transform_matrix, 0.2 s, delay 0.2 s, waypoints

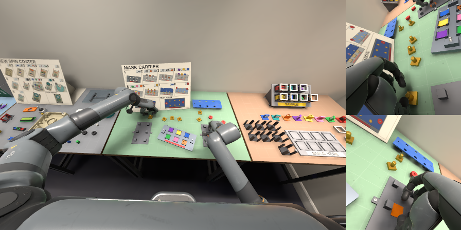R 468 -214 17, 0 1 -100, 99 -17 0, 15, tips 17 24 108, 26 68 109, 6 44 74, -13 40 67. L 597 164 30, 1 1 -100, -39 92 0, 8, tips 17 -29 108, 25 -64 109, 6 -44 75, -13 -40 67. Base. Camera 126 2 618, 62 2 -78, 3 -100 0
right matrix: 0.165 0.986 -0.001 0.468 0.986 -0.165 0.006 -0.214 0.005 -0.002 -1.000 0.017; gripper: 0.015; thumb: 0.017 0.024 0.108; index: 0.026 0.068 0.109; middle: 0.006 0.044 0.074; ring: -0.013 0.040 0.067
left matrix: -0.919 -0.394 0.013 0.597 -0.394 0.919 0.006 0.164 -0.014 0.000 -1.000 0.030; gripper: 0.008; thumb: 0.017 -0.029 0.108; index: 0.025 -0.064 0.109; middle: 0.006 -0.044 0.075; ring: -0.013 -0.040 0.067
base: 0.000 0.000 0.000

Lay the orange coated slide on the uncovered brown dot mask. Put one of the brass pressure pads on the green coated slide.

right matrix: 0.158 0.987 0.002 0.467 0.987 -0.158 0.000 -0.212 0.000 0.002 -1.000 0.009; index: 0.025 0.068 0.109; middle: 0.006 0.044 0.075; ring: -0.013 0.040 0.066
left matrix: -0.919 -0.394 0.013 0.597 -0.394 0.919 0.006 0.163 -0.014 0.000 -1.000 0.019; thumb: 0.017 -0.030 0.107; middle: 0.006 -0.044 0.074
